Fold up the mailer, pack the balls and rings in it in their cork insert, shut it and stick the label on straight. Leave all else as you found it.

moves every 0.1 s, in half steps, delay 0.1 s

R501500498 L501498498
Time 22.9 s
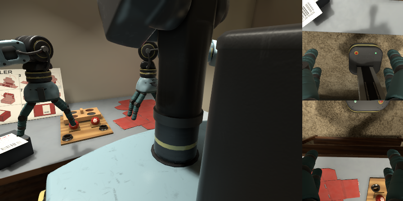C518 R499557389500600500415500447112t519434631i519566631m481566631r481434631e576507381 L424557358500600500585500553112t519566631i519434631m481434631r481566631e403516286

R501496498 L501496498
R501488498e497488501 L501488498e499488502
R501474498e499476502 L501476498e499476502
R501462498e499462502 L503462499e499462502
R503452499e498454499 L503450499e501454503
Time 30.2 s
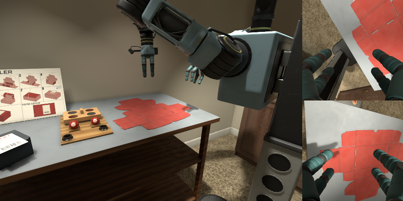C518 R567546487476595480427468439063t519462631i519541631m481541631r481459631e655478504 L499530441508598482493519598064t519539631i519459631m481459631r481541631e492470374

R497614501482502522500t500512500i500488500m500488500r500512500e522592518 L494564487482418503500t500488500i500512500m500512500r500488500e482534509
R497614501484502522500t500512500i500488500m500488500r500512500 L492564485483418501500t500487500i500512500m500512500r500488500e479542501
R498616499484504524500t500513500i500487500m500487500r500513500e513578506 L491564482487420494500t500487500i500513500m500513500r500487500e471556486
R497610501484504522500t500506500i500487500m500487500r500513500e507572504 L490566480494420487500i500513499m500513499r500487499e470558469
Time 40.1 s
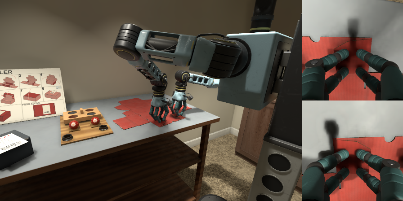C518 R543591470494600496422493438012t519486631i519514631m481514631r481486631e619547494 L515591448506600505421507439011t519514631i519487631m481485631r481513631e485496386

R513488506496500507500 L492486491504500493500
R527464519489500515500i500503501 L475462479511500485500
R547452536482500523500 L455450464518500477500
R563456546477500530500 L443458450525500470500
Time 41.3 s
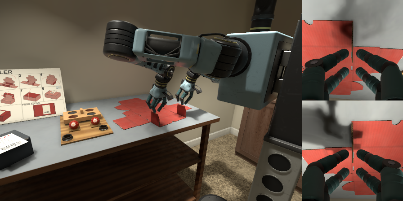C518 R550573476479595524422498438012t519486631i519514631m481514631r481486631e625541500 L508573443482595526421502438012t519514631i519486631m481486631r481513631e482496366

R503498499
hold
Rt500503500i500498500m500498500r500503500 L501502498t500498500i500503500m500502500r500497500
R501520498501500498500t500505500i500495500m500496500r500505500 L501520498499500502500t500495500i500505500m500505500r500495500e498520506
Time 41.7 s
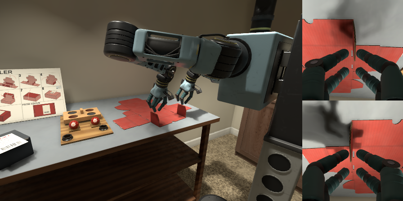C518 R550572476479594525421499438011t519486631i519514631m481514631r481486631e624542500 L508572443481594527421501439012t519514631i519486631m481486631r481513631e482496366

R499546497501500496500t500505500i500495500r500505500 L503548499497498503500i500505500r500495500e496548513
R499562497t500505500i500495500m500496500r500505500 L502562501t500495500i500505500m500505500r500495500e495564515
R499558497t500505500i500495500m500496500r500505500e504510493 L502560501i500505500m500505500r500495500e499560508
R501540498t500499500i500495500m500496500r500505500e508508496 L503540499t500501500i500505500m500505500r500495500e499540502
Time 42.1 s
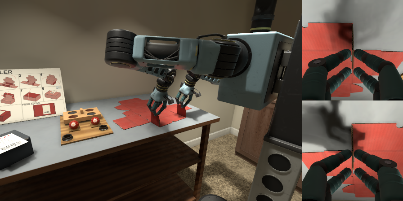C518 R549579475481595526421501438002t519491631i519509631m481511631r481491631e625543499 L508579443480595525422500438002t519509631i519490631m481490631r481509631e481503368

R503520499500500500500t500502499i500498499m500499500r500501499 Lt500497499i500505498m500504498r500495498
R502504507492500493500t500507497i500491496m500492497r500508496 L501502504491500495500t500492496i500511494m500511494r500488494
R503494518478500482500t500512495i500485492m500486493r500515492 L501494515476500484500t500487494i500517490m500517490r500481489
R504488527466498474500t500514493i500480489m500482490r500519490 L505490525466500474500i500519490m500518491r500480489
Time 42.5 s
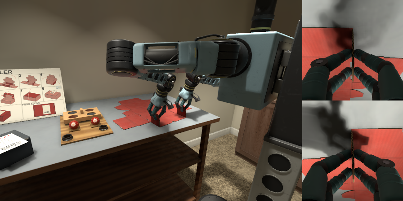C518 R549584475482595525421501438000t519492631i519508632m481509631r481493631e626544498 L508584443480595524422499438000t519508631i519492631m481492631r481507632e481508368

R507488530461498470500t500512494 L509488530462500469500i500518490m500517491r500482490
R511488531461498470500r500517491 L513490530462498469500
R515490532462498469500 L517492531462498469500
R517494533462496469500m500484492e479476508 L520494530462498469500
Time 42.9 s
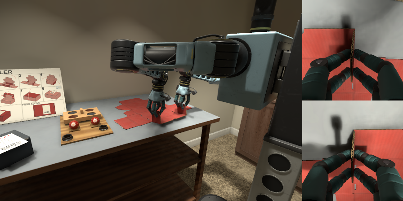C518 R550582480498600503422501437000t519494631i519508631m481507630r481494631e624542499 L510582447497600502422499438000t519507630i519493631m481493630r481506630e483507378

R517496531462496469500e477464513 L522496530462498469500
R515498530462496469500e470456515 L518500527462496469500
R512502527462498469500e460454512 L517502526463496467500
R508504526462498469500e453458503 L511504525463496467500
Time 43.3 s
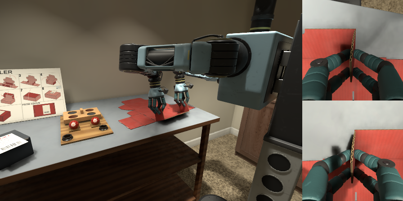C518 R553581486518596480423501436000t519494631i519508631m481507630r481494631e620537501 L513582452516596479422499437000t519507630i519493631m481492631r481506630e487509392

R505508525463496467500e437460492 L507506523463498467500
R503510524463496467500e423464479 L501510521462498469500
R499514523463498467500e409468462 L499512521462498469500
R487510506472498476500e412476454 L499510515471498478500m500519490r500484492
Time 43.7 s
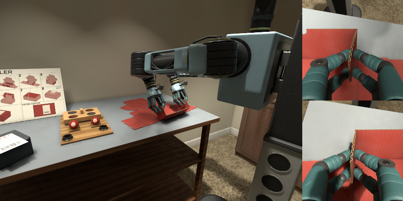C518 R554582490537583458424500435000t519494631i519508631m481507630r481493631e610529501 L515582456535583457423500436000t519507630i519493631m481492631r481505630e496516406

R471506484e425482454 L503506505485498489500
R473502474e450488467
R483502480
hold
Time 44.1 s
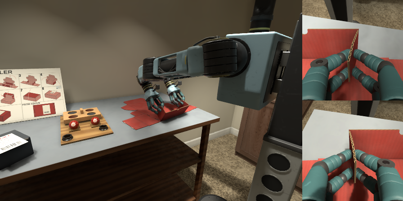C518 R550583489545573448425500434000t519493631i519507631m481509631r481495630e597525494 L515583458544573448424500435000t518507630i519493631m481491631r481505630e505520415

Rr500514493
hold
Rt500511495i500483491m500483492r500512494 L499500496t500489495i500516491m500518491r500487493
R508498496512502508500t500505498i500492497m500492497r500506498 L499498489510500509500t500495498i500507497m500508497r500494497
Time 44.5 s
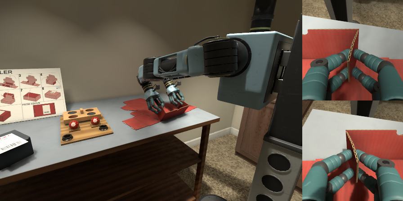C518 R550583489545573449425500434000t518493631i519507631m481510631r481496630e596525493 L515583458544573448423500436000t518507630i519493631m481491631r481505630e505520415

R521494492527502519500t500499500i500501500m500501500r500499500e575476560 L499494477522500522500t500501500i500499500m500499500r500501500
R533490490538502531500t500497500i500503500m500503500r500497500e602466575 L503490465534498532500t500503500i500497500m500497500r500503500
R538492479544502538500t500495500i500504500m500504500r500496500 L511490459546498540500t500505500i500496500m500495500r500504500
R537492470551502544500t500490500i500509499m500509499r500490500 L521490461553498545500t500509500i500491499m500491499r500510500
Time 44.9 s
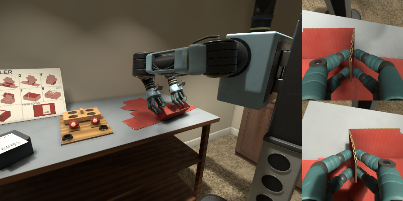C518 R553582488535585462425501434003t518491631i519510632m481512631r481493630e606522501 L515582455533585459423499436003t518509630i519490631m481489631r481508630e496516406

R530488468545500542500t500492500i500509499m500505499r500489500 L524488466548500539500i500491499m500494500r500510500
R524482472535500535500i500506500m500503500r500492501e567490520 L523482474539500530500i500494500r500507501
R516456484520502521500 L514456483526498517500
R509428497508504515500 L503426490517496506500
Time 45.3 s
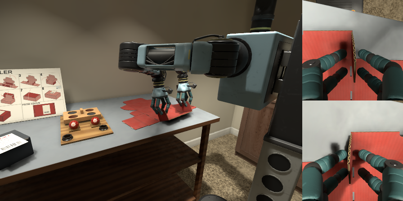C518 R557580484513598486425500434019t519483631i519518631m481517631r481484631e623517509 L518580450511598485424499435018t518517631i519483631m481483631r481517631e486508389

R512428533495504522500 L465428486520496492500
R521452576484502530500 L422452481528496480500
R530478609476502541500 L388478476537496472500
R534490621475502544500 L376490474540496469500
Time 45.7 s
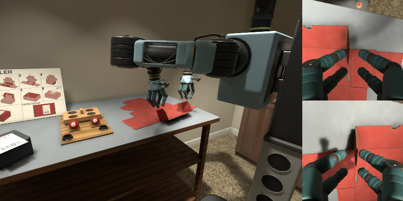C518 R559569492497598482424486436019t519483631i519518631m481517631r481483631e634514511 L510569448518598500426514434019t518517631i519482631m481483631r481517631e482503377

R542502621476502547500 L374502467542496469500
R551512615477502545500 L379512458542496469500
R561524610477502545500 L382524449543494470500
R566532601477502545500 L390534443541494471500
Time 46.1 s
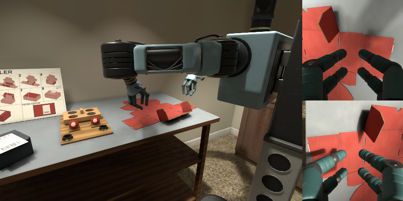C518 R566570513470589467432456442019t519483631i519518631m481517631r481483631e654516509 L488570442537589526434544440019t518517631i519482631m481483631r481517631e482508356

R557556582482502534500 L411556450530496478500
R543580556 L438578463
R522572530 L467570479
L488540492501500503500
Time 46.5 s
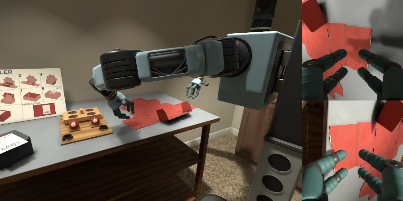C518 R575580526454578458441438448019t519483631i519518631m481517631r481483631e662519506 L473580435547578541442562447019t518517631i519482631m481483631r481517631e484514348

R504512499 L499512496
L503500497
hold
Rt500503500i500496500m500497500r500503500 L502500501t500498501i500503500m500503500r500497500
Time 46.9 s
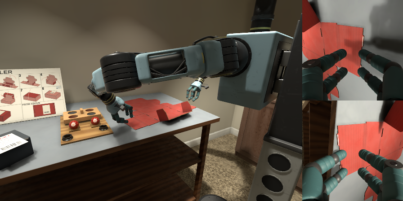C518 R576583527454579459441438448019t519483631i519518631m481517631r481483631e661521505 L472583434546579541441562448019t518517631i519482631m481483631r481517631e484515349

R499518502t500502500i500495499m500495499r500504499 L501520511t500498500i500504499m500504499r500495499
R503542503500502500500i500497500m500497500r500502500 L500542519500502500500t500499500i500502500m500502500r500497500
R503550503t500503499i500495498m500495498r500505498 L502550520t500497499i500505499m500505499r500495499e496520539
R501540498t500502500i500499500m500500501r500501500 L504540514500502500500t500498500i500501500m500501500r500500501e496512530
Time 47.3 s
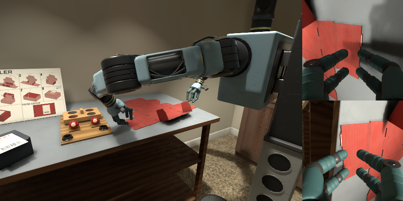C518 R576588528454579459441438448014t519485631i519514631m481514631r481486631e660522506 L472588436546579541441562448015t518516631i519485631m481486631r481514631e483517351

R494520494t500503499i500495498m500495498r500505498 L508522509t500497499i500505498m500505498r500495498
R490508486t500506498i500490496m500490496r500510496 L512508508t500500501i500499501m500499501r500502501
R488500486t500500501i500501501m500501500r500499501 L516500509i500499501r500502500
R490500486r500496502 L516498509r500503501
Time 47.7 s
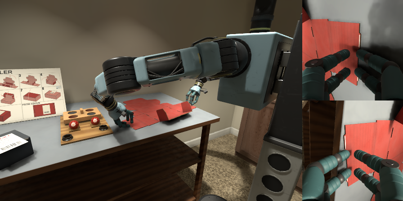C518 R575592527454579459441438448003t519489629i519508629m481508629r481492628e659525505 L473592438547579540441562448010t518514631i519487630m481488630r481512631e483519355

R492496491 L511494506
R497490495i500504501 L508490502
R499486497t500498500 L504486501
R501482498t500499500e501488503 L502482501
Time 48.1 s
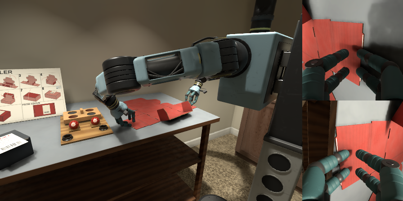C518 R573591525454579459441438448010t519487631i519513631m481513631r481487631e659525506 L475591440546579540441561448012t518514631i519486631m481487631r481514631e483518355

R501480498 L502480501
R499476497 L504476501
R496470494503500497500 L507470504497500503500
R490464491506500494500 L511464506494500506500
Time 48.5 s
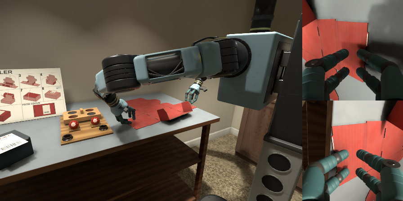C518 R573588525454579459440439448012t519486631i519514631m481513631r481486631e659523506 L475588440546579540441561448012t518514631i519486631m481486631r481514631e483517354

R486460485510500489500 L516460509490500511500
R481456481513500485500 L520458515489500515500
R475456475516500484500 L528456524486500517500
R468458469516500482500 L534456530484500518500
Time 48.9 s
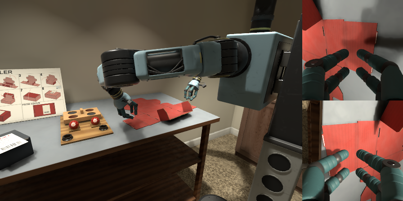C518 R570581523460585465436447444012t519486631i519514631m481513631r481486631e659519507 L478581442540585535436553444012t518514631i519486631m481486631r481514631e482513354

R462462462513500485500 L541460535487500515500
R458468461 L545468536
R468478470 L536480526
R484490484 L517490512
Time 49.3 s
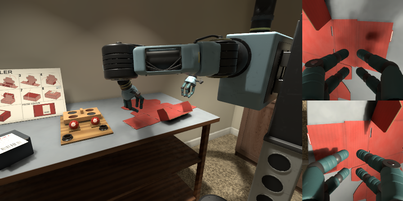C518 R563574517467590471432456441012t519486631i519514631m481513631r481486631e655517508 L485574448533590529432544441012t518514631i519486631m481486631r481514631e482510358

R506502525497500503500 L473500498503500497500
R521512566494500506500 L432510488506500494500
R500516584491500508500 L416516512508500490500
R462516578492500510500 L428518548509500490500
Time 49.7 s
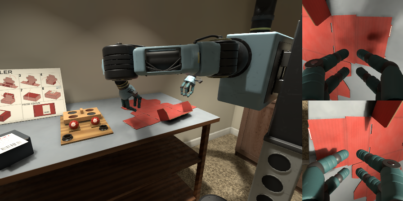C518 R564575523465588469433453442012t519486631i519514631m481513631r481486631e654517509 L479575448535588531434547442012t518514631i519486631m481486631r481514631e481510359

R423512555492500510500 L456514584509500490500
R400512535492500512500 L481512603509500490500
R399524513492502512500 L502524602509500490500
R411542500492502512500 L513540588509500492500
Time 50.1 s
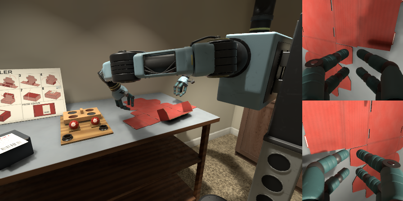C518 R550578533460584463437446445012t518486631i519514631m481513631r481486631e639521510 L471578463542584535437555445012t518514631i519486631m481486631r481514631e483515375

R443540494 L515540557508498494500
R472524495 L510524528
hold
hold
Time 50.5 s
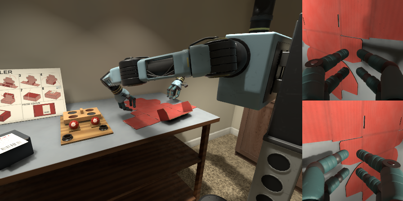C518 R541584533456581461439441447012t519486631i519514631m481513631r481486631e625525507 L472584473545581538439559447012t518514631i519486631m481486631r481514631e487520388

R501498496
R501496498 L503496497
R501464498 L502476482
R500420494 L502452461
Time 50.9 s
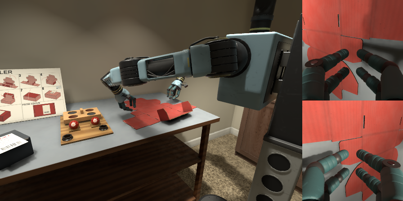C518 R540583532456581461439441447012t519486631i519514631m481513631r481486631e625525507 L473583473545581539439559447012t518514631i519486631m481486631r481514631e487520388

R488404471499500502500 L502452429503500499500
R472414444 L503470402
R455446418 L500488384
R444474402 L499498380501500496500
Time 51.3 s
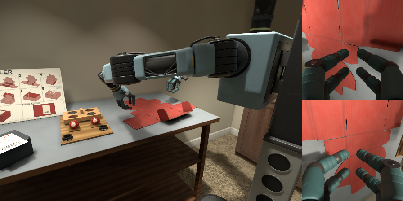C518 R537568527455581462439441447012t519486631i519514631m481513631r481486631e628520509 L473576460544580540439560447012t518514631i519486631m481486631r481514631e483516374

R440494394 L501506382
R439498392 L502514391501502496500
R439498390499498504500 L502512423
R439498390 L503508459
